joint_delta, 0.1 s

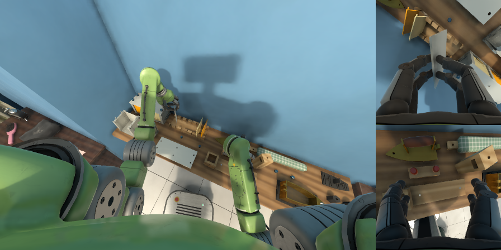R joints -14 -54 69 93 116 121 -104, 380 -219 983, 24 -33 -91, -34 -91 24, 126, tips 18 -74 147, 18 74 147, -18 74 147, -18 -74 147. L joints 6 -3 70 54 67 -136 -20, 580 181 1087, 24 -24 -94, -28 91 -31, 0, tips 18 2 144, 18 -14 148, -18 -13 147, -18 1 140. Torso joints 817. Base. Camera 102 12 1651, 54 9 -84, 17 -99 0

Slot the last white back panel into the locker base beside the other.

Ri500500500m500500500 L533470536509487497557501t500496499i500508497m500508497r500494497 B500500500
